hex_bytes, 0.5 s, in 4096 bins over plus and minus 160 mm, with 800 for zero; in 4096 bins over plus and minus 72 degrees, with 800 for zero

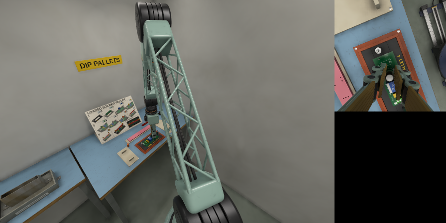R -119 745 739, 0 100 0, 33 0 -94, 19. Base. Camera 803, 0 56 83, 100 0 0

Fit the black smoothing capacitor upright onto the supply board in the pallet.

8078018318017FE817E87800800800
